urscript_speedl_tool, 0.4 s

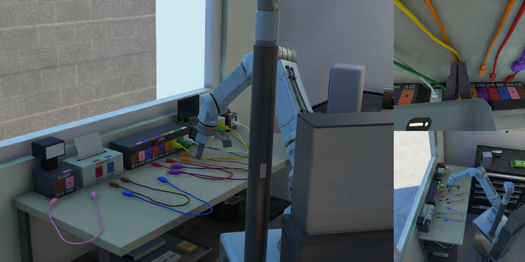R 16 634 1782, -24 97 9, -34 0 -94, 2. Base. Camera 651, 0 29 96, 100 -1 0

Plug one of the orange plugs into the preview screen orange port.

speedl(in_tool([0.001, 0.003, -0.001, 0.00, -0.01, 0.00]), a=5)
rq_move(209)
set_base([0.000, 0.000, 0.000])
